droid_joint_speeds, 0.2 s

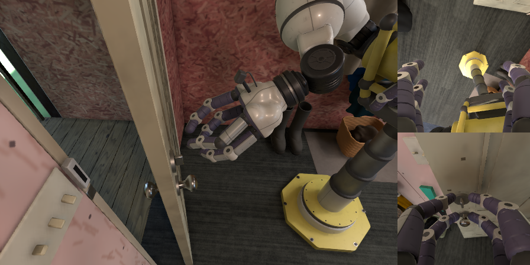R joints 133 17 -126 100 -111 72 19, 902 -190 1164, 79 -29 -54, -38 -92 -6, 30, tips 29 -32 234, 29 24 234, -29 24 234, -29 -24 234. L joints 144 27 -104 108 -41 89 -28, 454 112 1231, 0 0 -100, -21 -98 0, 202, tips 29 117 235, 29 -117 234, -29 -117 234, -29 117 234. Torso joints 557. Camera 1077 154 1620, -30 -60 -74, -88 48 -3

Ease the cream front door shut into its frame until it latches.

[-0.04, -0.07, -0.06, -0.10, -0.08, -0.06, -0.28, 0.91, 0.000, 0.018, -0.002, 0.000, 0.006, 0.002, 0.000, 0.006, 0.002, 0.000, -0.006, 0.002, 0.00, 0.00, 0.00, 0.00, 0.00, 0.00, 0.00, 0.00, 0.000, 0.000, 0.000, 0.000, 0.000, 0.000, 0.000, 0.000, 0.000, 0.000, 0.000, 0.000, 0.000]
